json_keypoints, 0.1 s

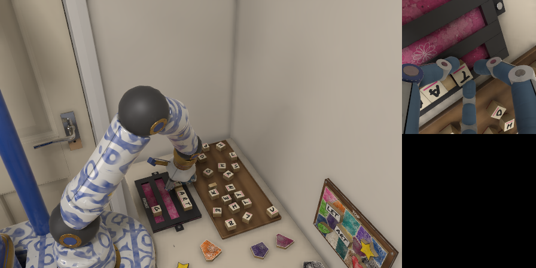R 341 263 44, -9 42 -90, 75 63 21, 24, tips 0 -22 146, 13 8 144, -19 11 147. Camera 203 -620 934, 19 76 -62, 97 -25 -1
{"arm": {"points": [352.8, 212.7, 152.2, 325.1, 249.3, 39.2, 357.9, 276.8, 48.6], "thumb": [0.0, -21.9, 146.1], "index": [13.5, 7.8, 144.2], "middle": [-19.1, 11.3, 146.6]}}

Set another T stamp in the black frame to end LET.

{"arm": {"points": [353.5, 211.0, 146.9, 331.6, 252.5, 35.6, 352.8, 270.2, 41.6], "thumb": [0.0, -18.6, 145.0], "index": [13.7, 7.6, 144.5], "middle": [-15.6, 5.9, 144.8]}}
